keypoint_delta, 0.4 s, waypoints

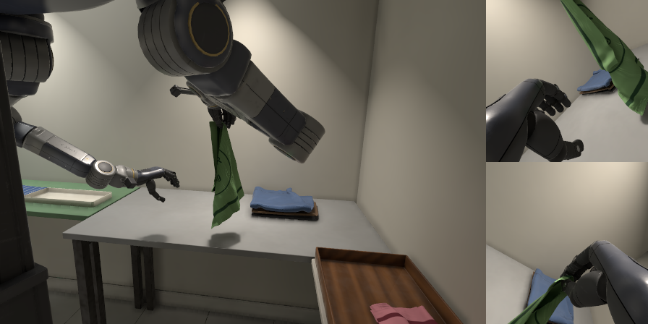R -76 73 934, 11 88 46, 20 -47 86, 0, tips 15 51 119, 18 58 126, 4 56 124, -12 52 122, -27 53 109. L -259 308 926, 43 80 43, -56 60 -57, 54, tips 15 -12 124, 21 -81 125, 4 -81 125, -13 -82 121, -28 -84 109. Base. Camera 1259, 0 21 98, 100 -2 0

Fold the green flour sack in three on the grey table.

R500499499500501500500501500t504522488i502478490m500493496r500500500l500501500 L500499499503498503498504498t500500500i500500500m500500500r500500500l500500500 B482499531
